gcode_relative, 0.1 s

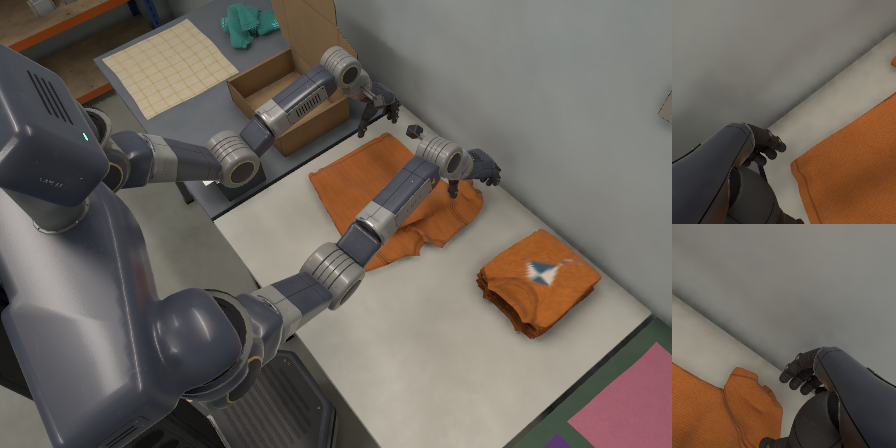R 724 -62 75, 3 0 -100, 100 -1 3, 64, tips 14 8 124, 21 86 125, 4 86 125, -13 87 122, -28 89 109. L 689 213 72, -14 0 -99, -99 0 14, 85, tips 14 3 125, 21 -98 126, 4 -97 126, -13 -95 122, -28 -97 106. Base. Camera 117 -515 1046, 27 48 -83, 80 -60 -8

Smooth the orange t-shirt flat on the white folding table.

T1 G91 G1 X-7.2 Y-0.6 Z3.2 A0.0 B0.1 C-0.5 S66.5
T2 G91 G1 X-3.5 Y-0.6 Z1.9 A-0.1 B-0.4 C0.0 S96.0
T2 M100 (index) 0.0 -0.9 -0.1
T2 M100 (ring) 0.0 -1.8 -0.4
